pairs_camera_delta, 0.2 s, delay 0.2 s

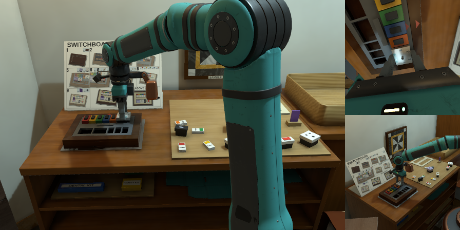R -181 -6 1048, 1 89 45, -2 -45 89, 44. Camera 1318, -1 -89 -46

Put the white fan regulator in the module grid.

position x=+0 y=+12 z=+6 rotation rx=+0.1 ry=+0.0 rz=+0.0 grip=-10
